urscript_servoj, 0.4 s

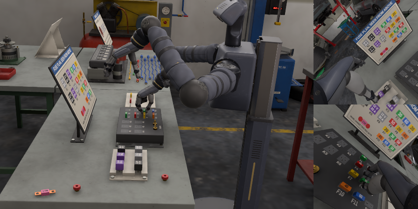R joints 80 25 -96 124 -142 84 -93, 439 8 867, 3 1 -100, 96 28 3, 3, tips 15 38 124, 22 56 124, 7 55 124, -10 43 56, -22 42 51. L joints 96 74 -56 114 84 -97 37, 460 354 1147, 0 0 -100, -100 0 0, 96, tips 15 12 123, 21 -106 124, 4 -106 125, -13 -107 122, -28 -104 102. Torso joints 634. Base. Camera 102 1726 1554, 15 -93 -35, -98 -18 5
servoj([1.4047, 0.4287, -1.6763, 2.1629, -2.4712, 1.4635, -1.6145]) # right
rq_move(248) # right
set_thumb([0.015, 0.038, 0.124]) # right
set_index([0.022, 0.056, 0.124]) # right
set_middle([0.007, 0.055, 0.124]) # right
set_ring([-0.010, 0.043, 0.056]) # right
set_little([-0.022, 0.042, 0.051]) # right
servoj([1.6780, 1.2973, -0.9727, 1.9886, 1.4741, -1.6968, 0.6446]) # left
rq_move(0) # left
set_thumb([0.015, 0.012, 0.123]) # left
set_index([0.021, -0.106, 0.124]) # left
set_middle([0.004, -0.106, 0.125]) # left
set_ring([-0.013, -0.107, 0.122]) # left
set_little([-0.028, -0.104, 0.102]) # left
set_torso([0.634])
set_base([0.000, 0.000, 0.0000])

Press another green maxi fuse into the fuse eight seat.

servoj([1.4159, 0.4273, -1.6681, 2.1674, -2.4458, 1.4735, -1.6164]) # right
rq_move(253) # right
set_thumb([0.015, 0.037, 0.124]) # right
set_index([0.022, 0.057, 0.125]) # right
set_middle([0.007, 0.055, 0.125]) # right
set_ring([-0.010, 0.043, 0.055]) # right
set_little([-0.021, 0.041, 0.051]) # right
servoj([1.6805, 1.2966, -0.9713, 1.9878, 1.4756, -1.6999, 0.6444]) # left
set_base([0.000, 0.000, 0.0002])
